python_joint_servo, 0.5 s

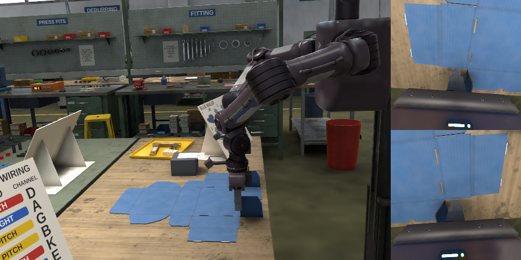R joints 81 39 -115 104 -62 -14 153, 401 -162 54, 0 0 -100, 0 -100 0, 0. L joints 80 41 -114 105 -62 -15 152, 397 169 55, 0 0 -100, 0 -100 0, 0. Torso joints 898. Base. Camera 349 1326 575, 14 -96 -23, -99 -14 -5
right.servo_j([1.418, 0.677, -2.008, 1.810, -1.075, -0.242, 2.667])
right.gripper.move(0.000)
left.servo_j([1.404, 0.712, -1.988, 1.827, -1.084, -0.253, 2.649])
left.gripper.move(0.000)
torso.move(0.898)
base.move(0.000, 0.000, 0.000)

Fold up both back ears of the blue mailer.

right.servo_j([1.430, 0.581, -1.999, 1.417, -1.054, -0.049, 2.417])
left.servo_j([1.433, 0.614, -1.999, 1.437, -1.052, -0.051, 2.406])
torso.move(0.899)
